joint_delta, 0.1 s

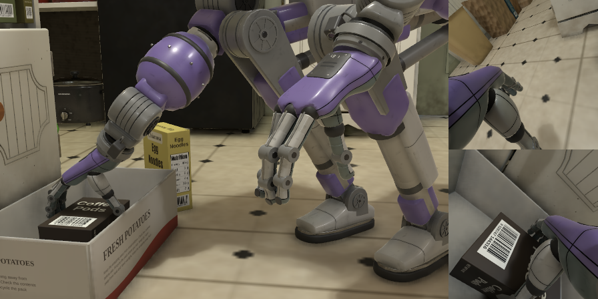R joints 46 6 -13 57 -42 -48 86, 460 -265 82, -8 -7 -99, 67 -74 0, 96, tips 16 -26 116, 21 119 115, 4 115 120, -12 115 117. L joints 13 34 -16 119 -8 -45 43, 380 220 254, 0 0 -100, -100 0 0, 96, tips 15 12 123, 21 -106 124, 4 -106 125, -13 -107 122. Torso joints 17. Camera 764 622 413, -55 -81 -22, -82 57 -2

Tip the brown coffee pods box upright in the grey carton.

R443544498560538585552500t501502501i500497503m500501500r500500500
